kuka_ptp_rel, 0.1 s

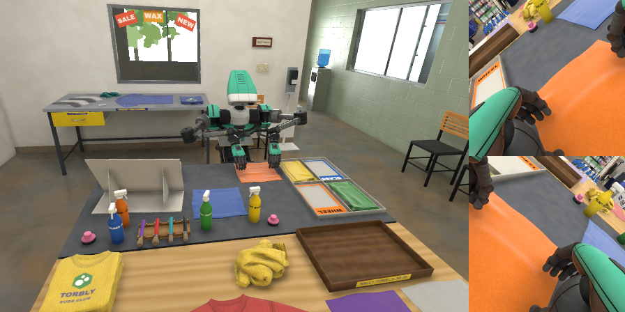R joints 90 42 -68 107 52 -77 53, 601 -85 46, 3 7 -100, 99 16 4, 52, tips 15 13 124, 21 80 125, 4 81 125, -13 81 122, -28 83 109. L joints 120 46 -103 106 68 -59 61, 606 102 48, 1 -8 -100, -99 15 -3, 53, tips 15 -13 124, 21 -80 125, 4 -80 125, -13 -81 122, -28 -83 109. Torso joints 133. Base. Camera 2096 -459 806, -89 19 -41, 20 98 4

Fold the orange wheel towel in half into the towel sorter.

R: PTP_REL {A1 -0.11, A2 -0.34, A3 -0.16, A4 -0.79, A5 -0.13, A6 0.39, A7 -0.31}
R: GRIP(52.8)
L: PTP_REL {A1 -0.16, A2 -0.40, A3 -0.35, A4 -1.03, A5 0.46, A6 0.68, A7 -0.52}
L: GRIP(53.0)
